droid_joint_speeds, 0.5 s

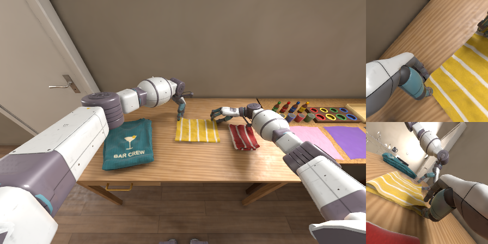R joints 51 32 -47 44 132 -71 -106, 757 -231 833, 15 57 -81, 14 80 59, 22, tips 22 36 153, 30 79 154, 6 79 154. L joints 77 12 -91 49 76 -69 26, 776 24 836, -52 12 -85, -82 20 53, 27, tips 21 -34 153, 30 -81 155, 6 -82 154. Torso joints 568. Base. Head 0 49. Camera 106 0 1546, 66 0 -75, 0 -100 0

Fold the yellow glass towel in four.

[-0.01, 0.01, 0.00, 0.02, 0.00, 0.00, 0.01, 0.82, 0.000, 0.000, 0.000, 0.000, 0.000, 0.000, 0.000, 0.000, 0.000, 0.00, 0.00, 0.00, 0.00, 0.00, 0.00, 0.00, 0.78, 0.000, 0.000, 0.000, 0.000, 0.000, 0.000, 0.000, 0.000, 0.000, 0.000, 0.000, 0.000, 0.000, 0.00, 0.00]
